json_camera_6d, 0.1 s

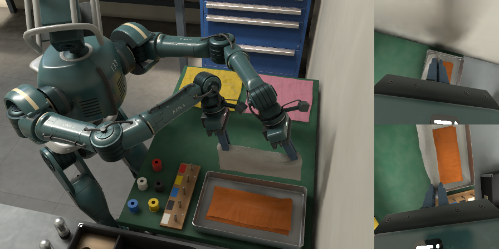R 116 61 1200, 29 82 49, -26 56 -78, 9. L 304 87 1152, 50 77 40, -26 57 -78, 2. Base. Camera 1076, -6 -71 -70
{"right": {"position": [0.116, 0.061, 1.200], "rotation": [0.921, -0.103, -0.377, -0.258, 0.564, -0.785], "gripper": 0.009}, "left": {"position": [0.304, 0.087, 1.152], "rotation": [0.828, -0.283, -0.484, -0.263, 0.568, -0.780], "gripper": 0.002}, "base": [0.000, 0.000, 0.000]}

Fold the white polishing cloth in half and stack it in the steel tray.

{"right": {"position": [0.110, 0.077, 1.185], "rotation": [0.925, -0.104, -0.365, -0.258, 0.534, -0.805], "gripper": 0.005}, "left": {"position": [0.298, 0.103, 1.138], "rotation": [0.833, -0.293, -0.469, -0.263, 0.536, -0.802], "gripper": 0.000}, "base": [0.000, 0.000, 0.000]}
